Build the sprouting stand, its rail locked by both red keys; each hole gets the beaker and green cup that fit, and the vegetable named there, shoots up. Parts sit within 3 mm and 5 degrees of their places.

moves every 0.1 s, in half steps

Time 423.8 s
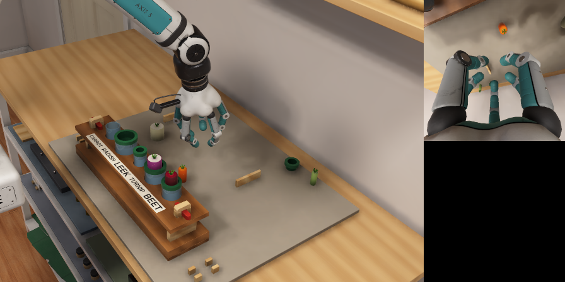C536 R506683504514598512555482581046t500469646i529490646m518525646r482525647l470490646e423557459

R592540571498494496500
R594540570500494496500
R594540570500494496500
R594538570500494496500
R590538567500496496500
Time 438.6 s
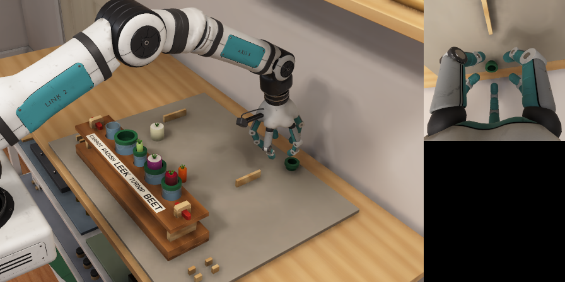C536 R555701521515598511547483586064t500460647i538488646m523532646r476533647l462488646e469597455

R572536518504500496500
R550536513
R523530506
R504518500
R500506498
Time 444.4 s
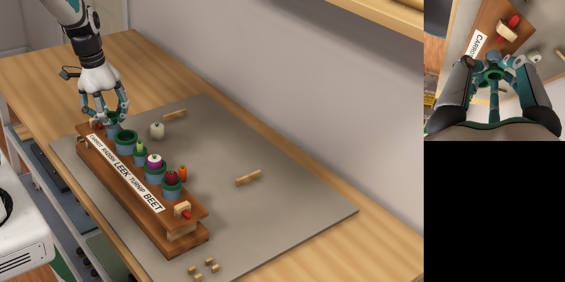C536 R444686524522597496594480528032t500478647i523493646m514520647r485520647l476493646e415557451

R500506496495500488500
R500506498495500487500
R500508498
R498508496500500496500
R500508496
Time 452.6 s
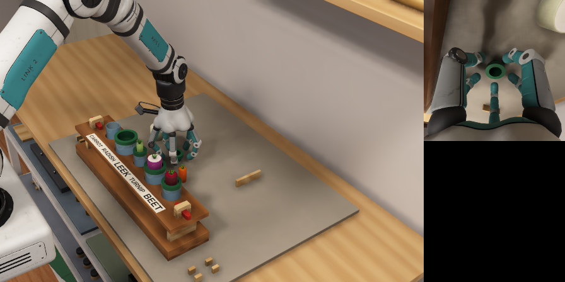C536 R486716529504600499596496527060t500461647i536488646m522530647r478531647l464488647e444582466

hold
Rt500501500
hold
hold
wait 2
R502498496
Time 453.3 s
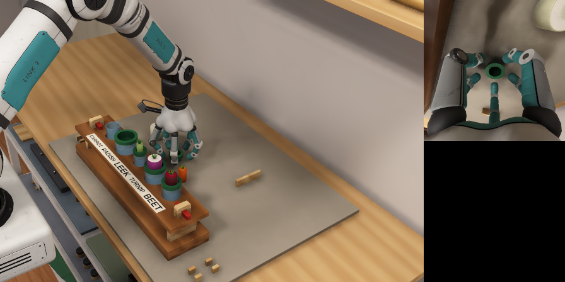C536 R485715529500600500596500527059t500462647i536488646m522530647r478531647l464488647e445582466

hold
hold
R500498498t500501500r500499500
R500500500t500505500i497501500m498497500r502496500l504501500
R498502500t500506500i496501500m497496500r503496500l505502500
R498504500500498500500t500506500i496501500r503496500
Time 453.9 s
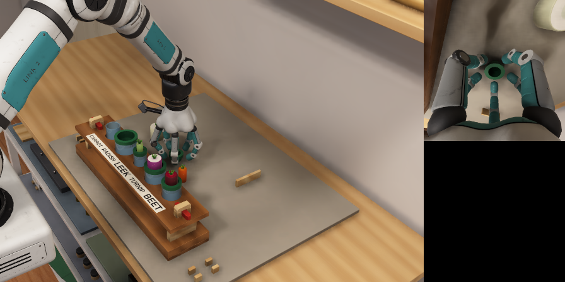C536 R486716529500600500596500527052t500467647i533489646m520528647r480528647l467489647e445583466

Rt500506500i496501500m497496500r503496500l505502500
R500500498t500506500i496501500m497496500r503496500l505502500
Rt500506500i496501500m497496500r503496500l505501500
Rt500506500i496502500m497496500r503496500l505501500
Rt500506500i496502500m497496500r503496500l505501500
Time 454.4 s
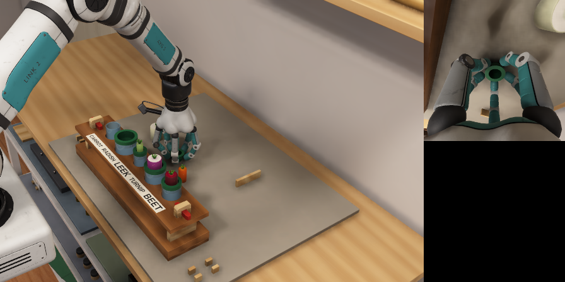C536 R486717529500600500596500528038t500476647i528491647m517523647r484523647l474491647e445583467

Rt500506500i496502500m497496500r503496500l505502500
Rt500501500i495501500m500499500r503495500l505502500
R500496498t500500499i495501500r501499500l501501500
R498484498t500505498i498500499m497497498r502497498l503501498
R494468497t500509497i494502497m494492496r505493496l507502496
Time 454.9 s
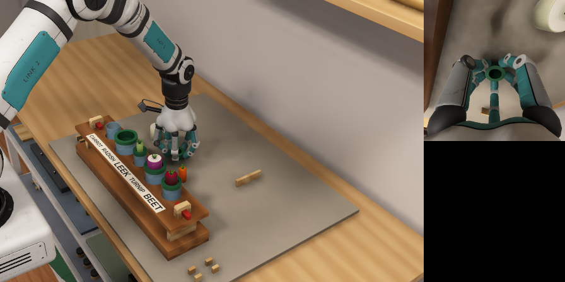C536 R485714529500600500596500528035t500477647i525492647m516522647r485521647l476492647e445583466

R479442494t500512495i490503494m491489494r508489493l512504494
R461422492t500511495i488504494m491487493r509488493l513504494
R437416491
R418420489m491488494
R410422488m491489494
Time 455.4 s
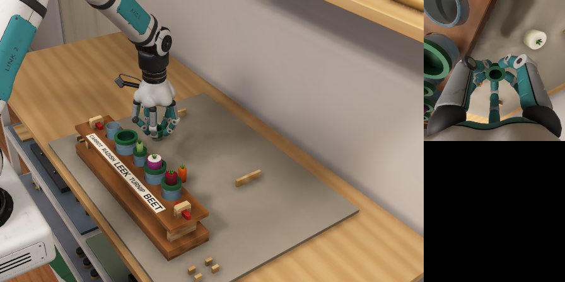C536 R470694527501600500596499528033t500479647i524493646m516521647r485521647l477492646e434568458

R410424488
R410426488
R414434487
R426468488
R445506492
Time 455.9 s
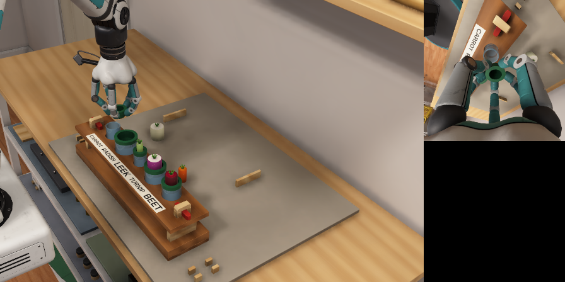C536 R447680524501600500596499528033t500479647i524493646m516521647r485521647l477492646e421556447

R469524495
R490524497
R500514496
hold
hold
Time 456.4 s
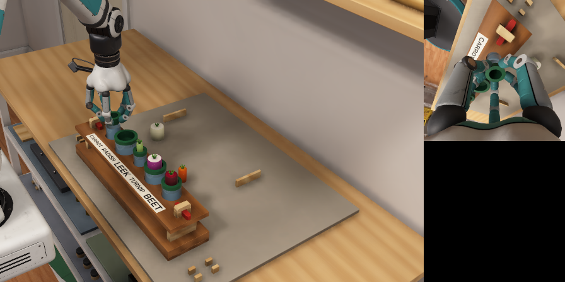C536 R445685524500600500596500528033t500479647i524493646m516521647r485521647l477492646e420557449

hold
R498500498m490489494l511505495
R498504496
R497506494502502502500
R497508492
R499508494
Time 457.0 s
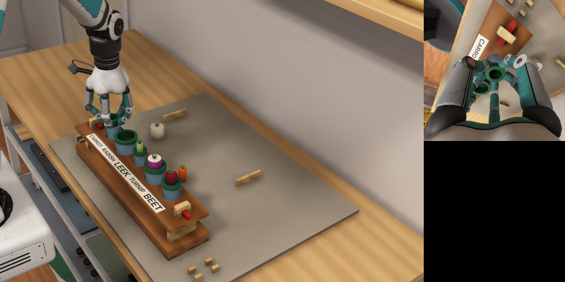C536 R444686523499600501596500527033t500479647i524493646m516522647r485521647l477493646e420557449

R500508496
R500508498
R498508496
R498506496
R500506496
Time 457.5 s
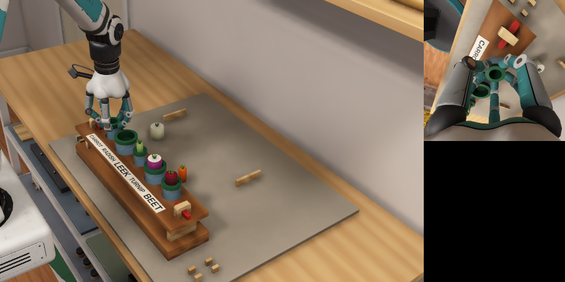C536 R444689523499600501596500527033t500479647i524493646m516522647r485521647l477493646e421558450

R500506498
R500504498
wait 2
Rt500506498i494502498m494494497r505493497l506503498
R500500496t500501500i499500500m499499500r500499500l501500500
Rt500499500i501500500m500501500r500501500l499500500
Rm500501500r500501500
Rt500499499i501500499m500501499r500501499l499500499
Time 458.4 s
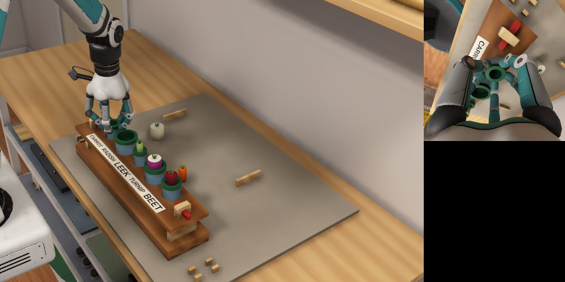C536 R444690523499600501596500527036t500477648i526493646m517523647r484522647l476492647e421559451

Rt500499500m501501500r499501500
R500500498t500495500i504498500m503503500r497503500l495498500
Rt500490499i508497500m505507499r495506499l492497500
Ri508497501m504506500r496505500
Ri505498501m502503500r498503500l496499501
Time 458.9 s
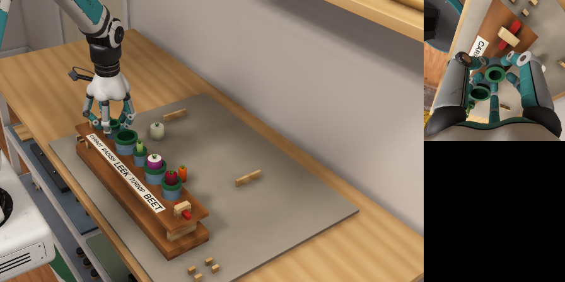C536 R444691523499600501596500527050t500469646i532490646m520528646r481527646l470490646e421559451

Rt500498500i501499500m500499500l499500500
R500486498i499500500m499498500r500499500
R500470500i498500500
R516464518m499499500
R539468542
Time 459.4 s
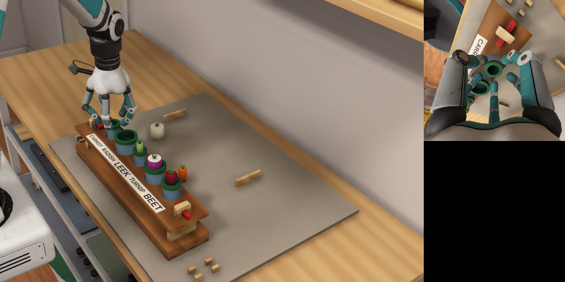C536 R446686525500600501596500527051t500467646i532490647m520527647r480527647l469490646e421558450

R557500564500500498500
R566538575
R569560579
R569564579500500500500
R560560568
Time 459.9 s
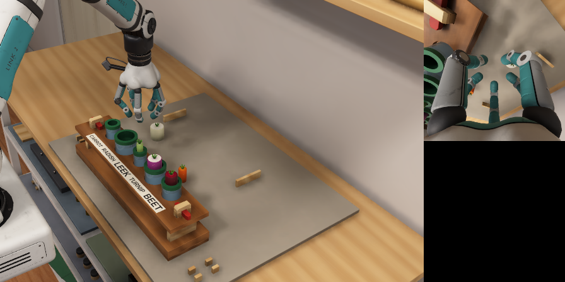C536 R463695546500600500596500527051t500467646i532490647m520527647r480527647l469490646e431576467

R546558553
R528546533
R511534513
R504518502
hold
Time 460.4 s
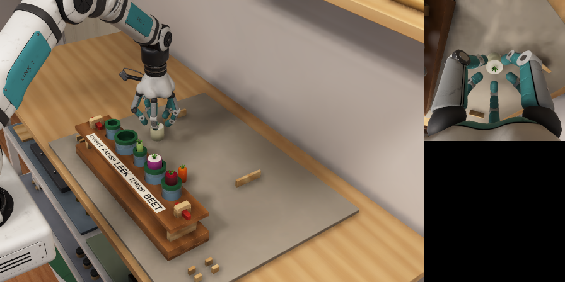C536 R470707555500600500596500527051t500467646i532490647m520527647r480527647l469490646e436589475

hold
Rt500499500i501500500m500501500r500501500l499499500
Rt500495500i504499500m502504500r498504500l495498500
Rt500493500i506498500m504505500r496506500l493498500
hold
Rr498503500
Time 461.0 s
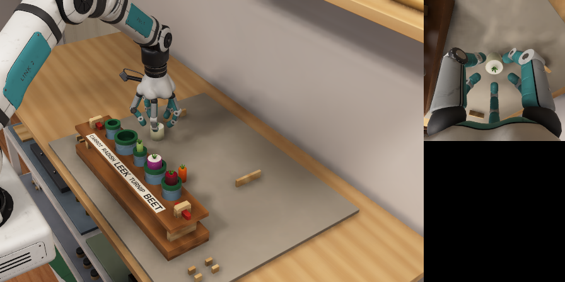C536 R470707555500600500596500527062t500461646i536488647m523531647r477531647l463488646e436589475

hold
hold
hold
R498506498500498500500t500502500i497501500m498498500r502498500l502500500
R498516498t500505500i495502500m497496500r503496500l504501500
R498520498r503496500
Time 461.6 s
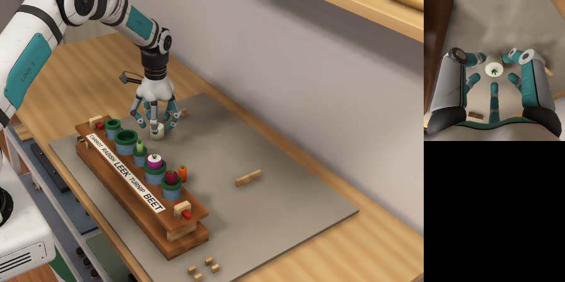C536 R470709555500600500596500528058t500463646i535489647m522530647r478530647l464488646e436590476

R500518498t500505500i495502500m497496500r503496500l504501500
R500514498t500505500i495501500m497496500r503495500l504501500
R500508498i495501500m497496500r503496500l504501500
R500504498t500505500i495501500m497496500r503495500l504502500
Rt500505500i495502500m497496500r503496500l504502500
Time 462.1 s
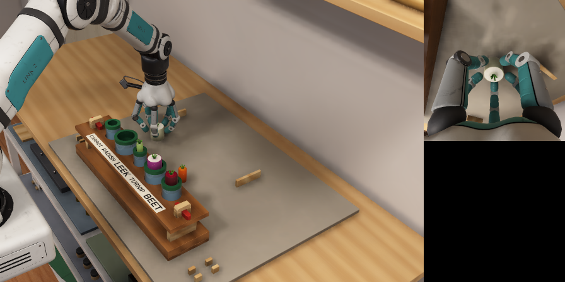C536 R470713555500600500596500528044t500470646i528491647m518524647r482524647l469490646e437592477

Ri495502500m497496500r503496500l504502500
Rt500505500i495502500m497496500r503495500l504501500
Rt500504500i495502500m497496500r503495500l504501500
Rt500499500i495502500m497496500r501499500l504501500
R500496496t500499500i499500500m499499500l504501500
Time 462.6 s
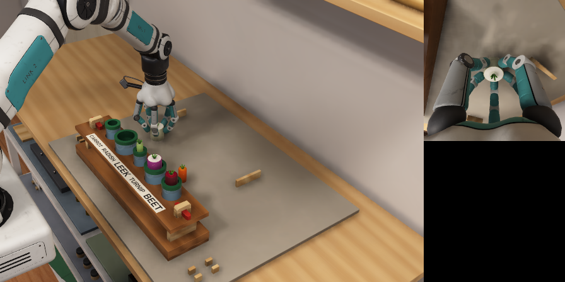C536 R470713555500600500596500528037t500473647i524492648m515520647r484521648l473491647e437592477

R497484494t500503499i496501498m498497498r504495498l502501499
R495466487t500508498i491503496m495493496r507491496l507502497
R488442463t500511496i486505493m492489494r509487493l511504494
R479426438i486505493m492489494r509487493l512504494
R473418418
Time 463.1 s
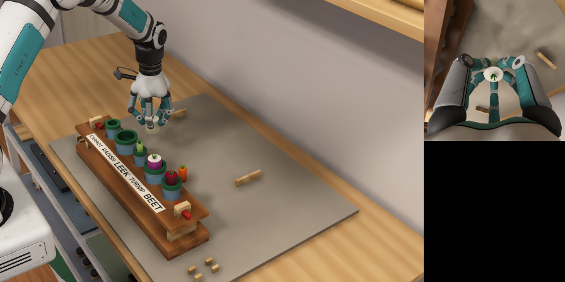C536 R467700546500600501596500528034t500474647i523493647m514519647r485520647l475492646e434580470

R470416411
R468416407
R468418407
R468418407
R468424411498500500500
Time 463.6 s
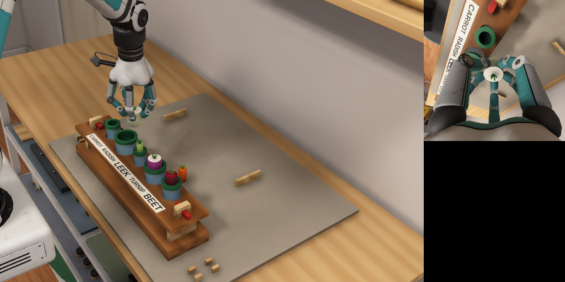C536 R458677521501600501596499528034t500474647i523493647m514519647r485520647l475492646e425557447

R473458420
R479496436
R488518463
R497524486
R500516496
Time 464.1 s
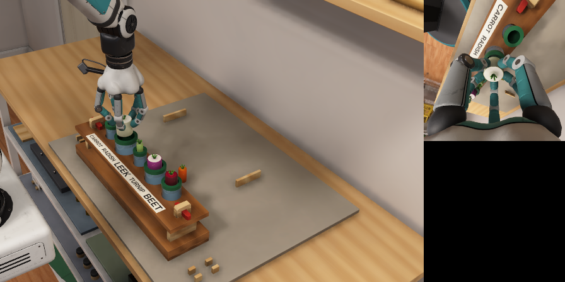C536 R455678509500600500596500528034t500474647i523493647m514519647r485520647l475492646e421552437

hold
Rm493490494r510488492l511504495
hold
R500498498
R502502498
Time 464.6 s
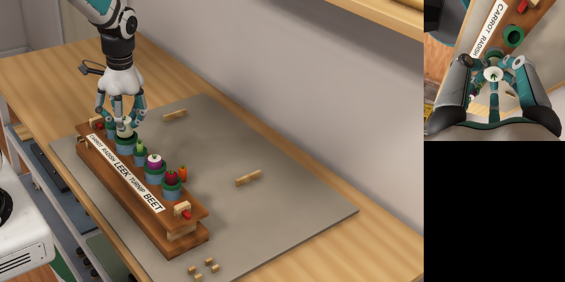C536 R455679510500600500596500528034t500474647i523493647m514519646r485520647l475492646e421552437

R504506500
R504508500
R502508498
R500508496
R500508496t500510495i487504493r510488493
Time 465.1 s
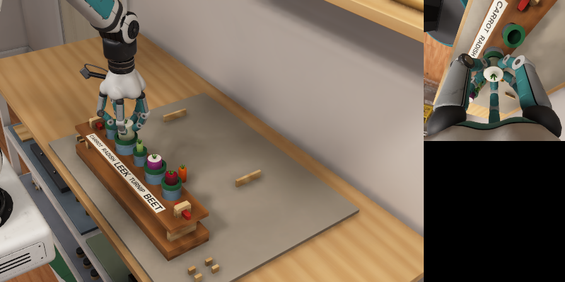C536 R456681510500600500596500528034t500474647i523493647m514519646r485520647l475492646e422553439

R500508498
R498508498
R498508496500502500500
R500508496
R500508496500500500500
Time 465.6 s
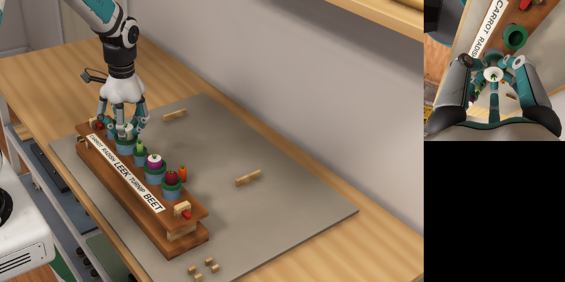C536 R455684510500600500596500527034t500474646i523493647m514519646r485520647l475492646e423554441

R500508496
R500506496
hold
hold
R498500498t500507497i491503496m495493496r507491495l507503497
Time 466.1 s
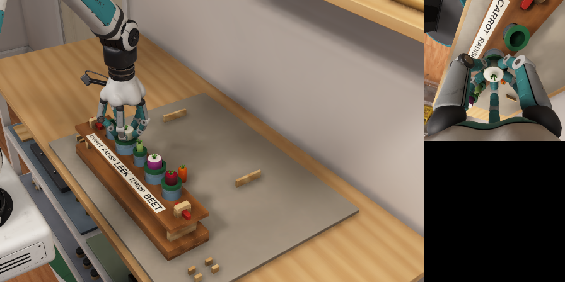C536 R455686510500600500596500527034t500474646i523493647m514519646r485520647l475492646e423554442

Rt500502499i497501499m498498499r502497499l502501499
R498500496t500499500i501500500m500501500r499500500l499500500
hold
Rt500499500m501500500r500501500
Rt500499500i501499500m501500500r500501500l499499500
Rt500496500i503499500m502502500r498503500l497499500
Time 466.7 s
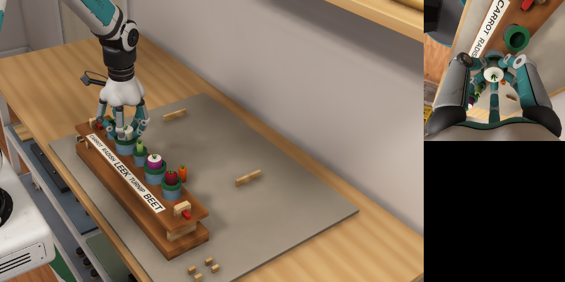C536 R455686510500600500596500527038t500472647i525492647m516521647r484523648l473491646e423554442

Rt500494500i508497500m505506500r496506499l493497500
Ri507498500r496505499l495498500
Ri505498500m503504500r498503499l497499500
Rl500500501
R500486498l501500500
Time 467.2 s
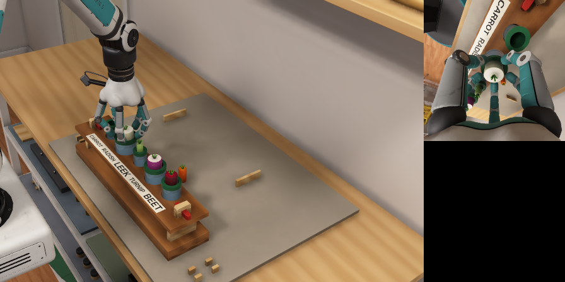C536 R455686510500600499596500527050t500467647i532490647m520526647r480527646l468489647e423554442

R500468498
R504440496
R512416495
R544452493502504500500
R577514490504510500500
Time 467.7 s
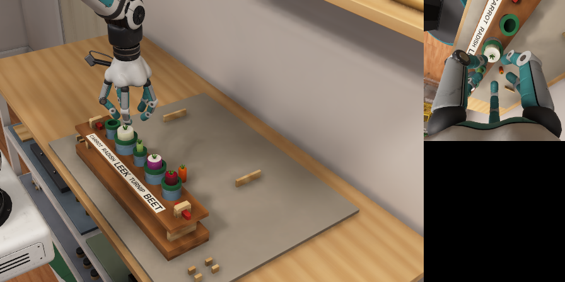C536 R462673509501600501597499525050t500467647i532489647m520526647r481527646l469490646e421551435

R595558490504514500500
R595576490504514500500
R589582488504512500500
R583584487504512498500
R563582489504508498500
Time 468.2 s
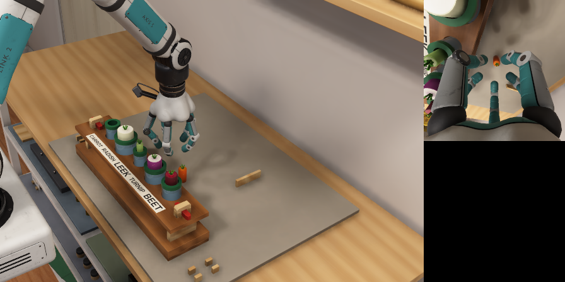C536 R486695507501600504599499513050t500467647i532489647m520526647r481527646l469490646e438561445

R542576494504504498500
R522558496
R506538495
R500518496
hold
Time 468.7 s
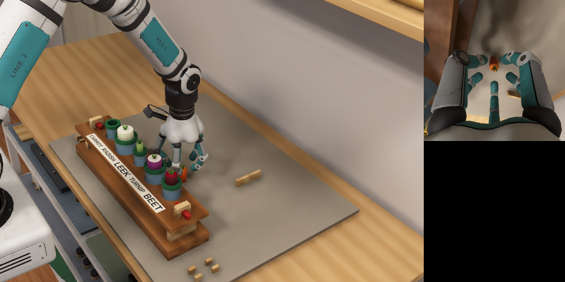C536 R491707507501600505599498512050t500467647i532489647m520526647r481527646l469490646e445568451

hold
R498500498t500501500i498501500m499499500
R498502498t500504500i495502500m497496500r502497500l504502500
R498508498t500505500i495502500r502496500
R500514500t500505500i494502500m496496500r502496500l504502500
R500518500500502500500t500505500i494502500m496496500r503496500l505501500
